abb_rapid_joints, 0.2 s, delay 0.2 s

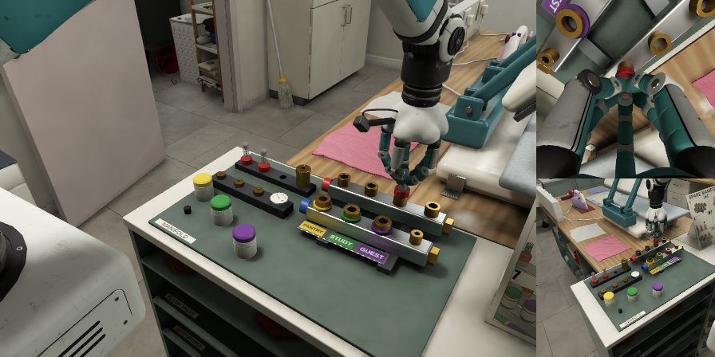R joints 18 56 73 0 51 -6, 685 -197 121, 0 0 -100, 98 -20 0, 8, tips 0 -12 145, 12 -3 146, 7 10 145, -7 9 145, -12 -4 145. Torso joints 844. Base. Camera 40 -318 538, 69 46 -56, 53 -85 -3
MoveAbsJ [17.5,56.0,72.7,-0.1,51.3,-6.2], vmax, fine, tool0;
g_MoveTo 8.0;
Set_thumb [0.0,-12.3,145.0];
Set_index [11.6,-3.2,145.6];
Set_middle [6.5,9.9,145.3];
Set_ring [-7.3,9.4,145.5];
Set_little [-11.6,-4.0,145.0];
Set_torso [844.1];
Set_base [0.0,0.0,0.0];

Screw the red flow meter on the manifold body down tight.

MoveAbsJ [17.5,56.1,72.7,0.0,51.4,44.0], vmax, fine, tool0;
g_MoveTo 20.0;
Set_thumb [0.0,10.0,128.6];
Set_index [-21.3,5.9,117.7];
Set_middle [-12.4,-18.1,118.3];
Set_ring [12.8,-17.5,117.5];
Set_little [18.5,6.9,119.5];
Set_base [-0.2,-0.1,0.0];
